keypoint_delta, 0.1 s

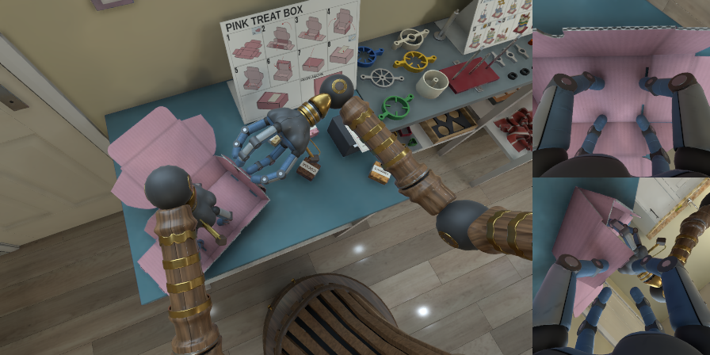R -35 608 282, -77 30 -57, -24 -96 -17, 62, tips 0 -44 179, 40 -1 179, 0 38 179, -40 -1 179. L -169 743 168, -1 100 0, 5 0 -100, 92, tips 0 56 178, 54 1 178, -1 -56 178, -57 0 179. Base. Camera 763, 2 93 38, 100 -2 0

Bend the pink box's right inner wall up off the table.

R479495481509515502501498494t500494500i503501500m500505500r496501500 L502514499501500504501500495t500499500i499499501m500501501r502500501 B500500500
